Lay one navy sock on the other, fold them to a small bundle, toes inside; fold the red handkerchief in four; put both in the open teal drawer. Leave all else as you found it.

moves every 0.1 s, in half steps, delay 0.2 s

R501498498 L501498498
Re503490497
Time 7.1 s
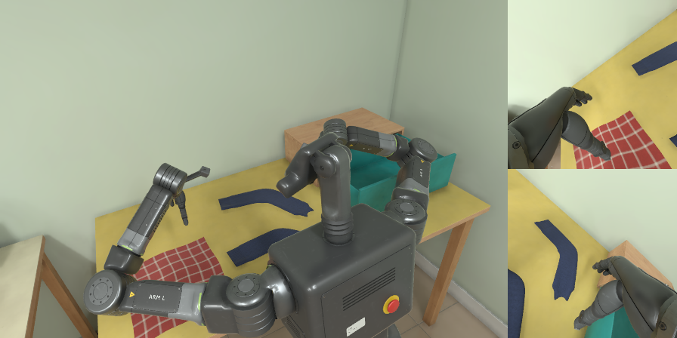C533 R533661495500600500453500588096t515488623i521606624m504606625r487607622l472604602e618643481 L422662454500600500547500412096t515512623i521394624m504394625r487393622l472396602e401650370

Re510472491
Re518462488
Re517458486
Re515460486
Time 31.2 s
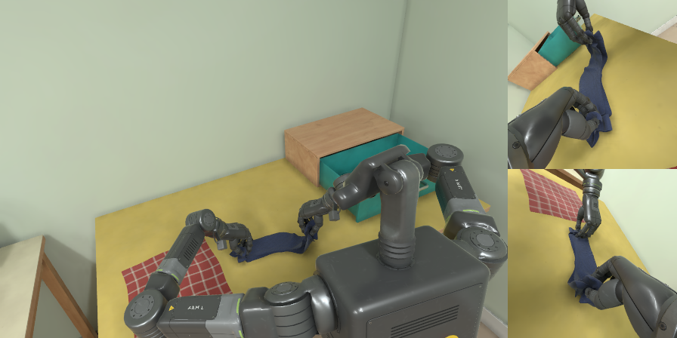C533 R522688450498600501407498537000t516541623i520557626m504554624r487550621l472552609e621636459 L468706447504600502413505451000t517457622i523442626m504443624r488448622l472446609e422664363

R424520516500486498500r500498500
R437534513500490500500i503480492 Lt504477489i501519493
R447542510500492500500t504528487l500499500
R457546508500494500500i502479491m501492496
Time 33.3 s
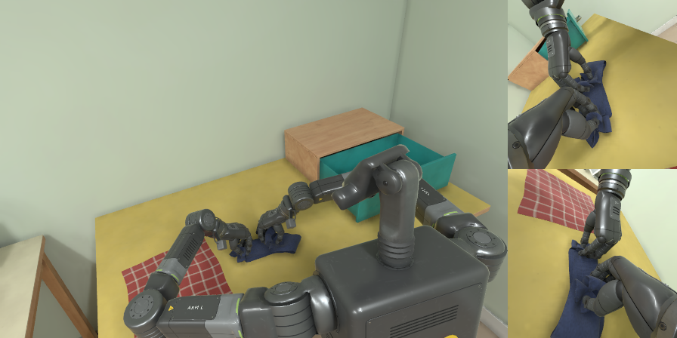C533 R493703455500600500402501522021t515529624i521564625m504565625r488562621l472564609e595647460 L468706447504600502413505451000t517457622i524443626m505444625r488449622l473448609e422663363

Rt501507499r500499500l500498500
R502498500t500500501i500500501m500499500r500498500
Rt500496501i500501501m500500501l500498500
Rt500496501m500500501r500498500l500498500
Rt500496501r500498500l500498500
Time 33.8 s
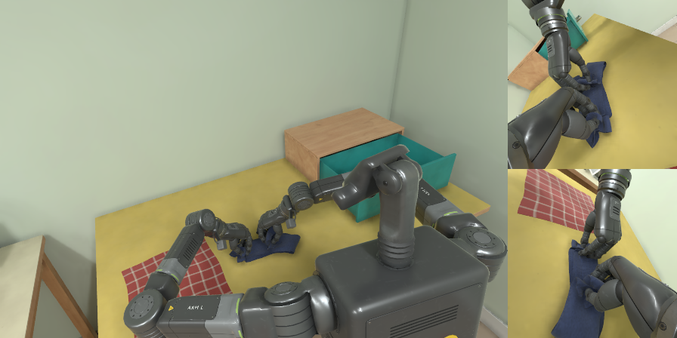C533 R493703456500600500402501522009t516537622i521560624m504562625r488559621l472561609e595647460 L468706447504600502413505451000t517457622i524443626m505444625r488449622l473448609e422663363

hold
Rt499497501
R502490500i500501501
R502466500t500496501i500503501m500502500r499504501l500503501 L501500496
R505438497t500495501i500504501m500503501r499507501l500507501 L503492497
R519420494500506502500t500489500i500510500m500510500r500515500l501511500 L508478498
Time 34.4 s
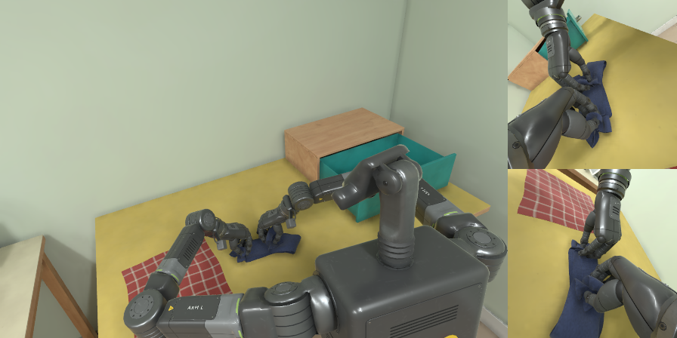C533 R493703456500600500402501522013t515534623i521561625m504562625r488557621l472559609e595646460 L468706447504600502413505451000t517457622i524443626m505444625r488449622l473448609e422663363

R542420486500514500500t500489500i500510500m500510500l500509500 L516462500500504502500r500501500
R573436479500526500500r500509500l500509500e562444500 L530440503500506502500
R598456471500534500500l500506500e575450497 L543426506500508502500
R610468468500538500500 L549422509499510502500
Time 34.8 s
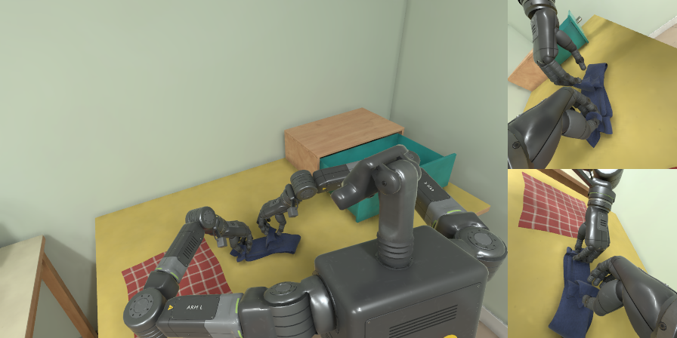C533 R498688454500600500404500528034t515523624i521571625m504572625r488572621l473571610e602636460 L470701447503600502412504452000t517457622i524443626m505444625r488450622l473448609e423662365

R609472466500538500500 L556432510499512502500
R605474467500538498500 L567450513499514502500
R598476471500536498500 L579468514499516502500e524494568
R588480473500534498500 L588490516499518502500e529500571
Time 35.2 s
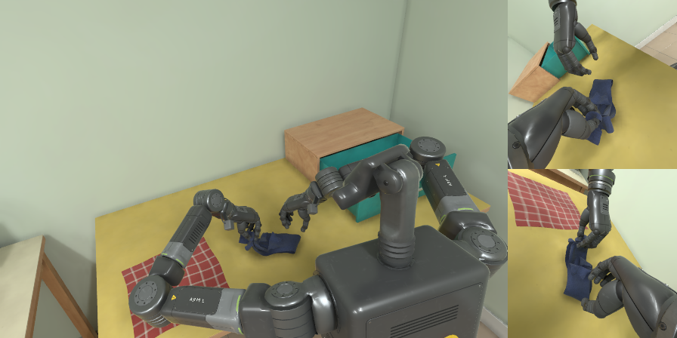C533 R519681448499600500414499552038t515520624i521573626m504574625r487574622l473575610e619629459 L480687449502600501409502458000t517457622i524443626m505444625r488450622l473448609e425660376

R577484476500528498500 L588508516500520502500e532508568
R556488483500520498500 L580528516500518500500e534518558
R535492490500512500500 L567540513500514500500
R517494494 L554548510500512502500
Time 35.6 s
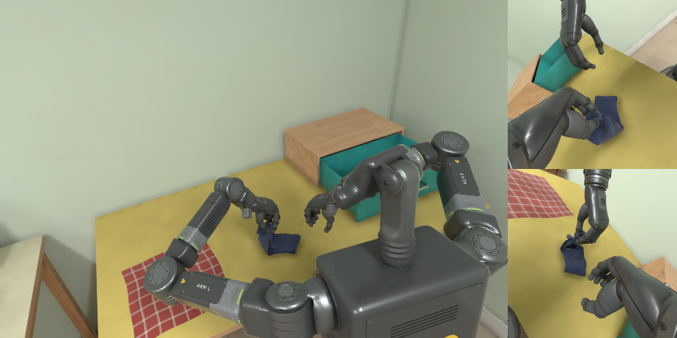C533 R536678444500600500427500569038t515520624i521573626m504574625r487574622l473575609e629625456 L496686452501600501405501470000t517457622i524443626m505444625r488450622l473448609e431661389

L545552506500510502500
R501498498500500498500 L540550505500508500500
L534542504500506500500t502477489i495518493m500507497r500499500l500499500
L521524503t500488494i496510495m500502498r500494500l499495500
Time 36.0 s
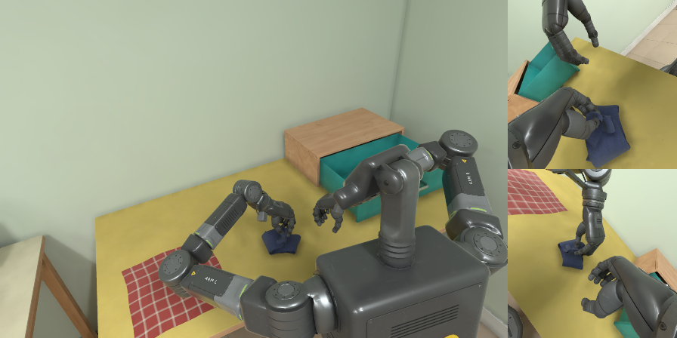C533 R539677443500600500430499571038t515520624i521573626m504574625r487574622l473575609e630625455 L507696455500600500403500478000t517457622i524443626m505444625r488450622l473448609e436666395

L513506501t499505500i498498498m499494500r500491500l500493500
L508498500t500515502i500492499m500490500r500489500l499487500
L508496498t500517503i500491500m500491501r500493499l500489500
L508496500t500514502r500492500
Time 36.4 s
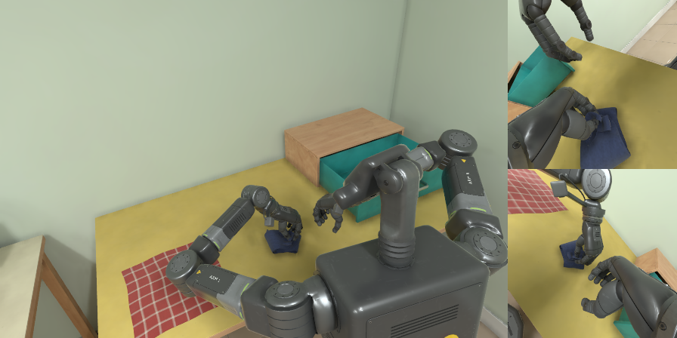C533 R539677443500600500430500572038t515520624i521573626m504574625r487574622l473575609e630624455 L511701456500600500402500480003t515459622i521441625m504440625r488443622l472442609e438668397

L508496500t500505500i500498500l501496500
L508496500
Lt500499500
hold
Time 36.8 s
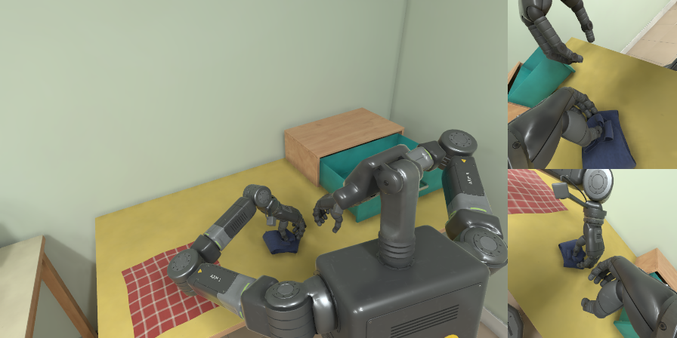C533 R539677443500600500430500571038t515520624i521573626m504574625r487574622l473575609e630624455 L512700456500600500402500480026t515474624i521433625m504433626r488434622l473432609e439668398

L501498498
Lm500501500
hold
Lt500501500i500499500m500499500r500498500l500498500
L502480500t500503500i500497500m500497500r500497500l500497500
L504454501
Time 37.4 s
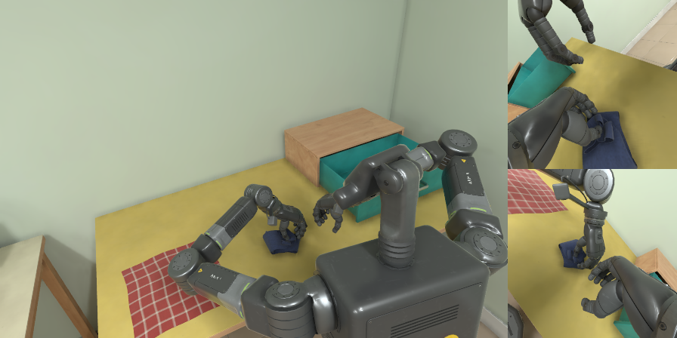C533 R539677443500600500430500571038t515520624i521573626m504574625r487574622l473575609e630624455 L513700456500600500402500480025t515473624i521433625m504434626r488433622l473431609e439668398

L508426500
R502498500t500499500i500501500m500501500r500501500l500502500 L508412500m500499500r500499500l500499500
R500498510500506500500t500498500i500502500m500502500r500502500 L499416506500490500500t500506500i500494500m500494500r500494500l500493500e499454515
R499498523500512500500 L483436514500476500500r500494500
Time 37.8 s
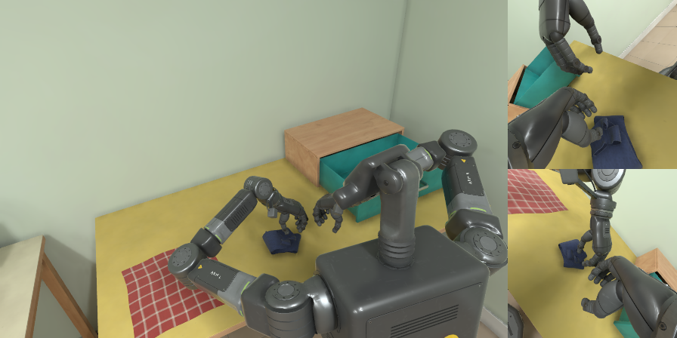C533 R539677443500600500430500571039t515520624i521573626m504574625r487574622l473576610e630624455 L514688456500600500402500480030t515476624i521431625m504431626r487430622l473429609e440663401

R497498531500518500500 L470462519500466500500
R496498534500518500500 L464482521500462500500
R496498536500520500500 L461492519500462500500
R496498536500520500500 L461496519500460500500
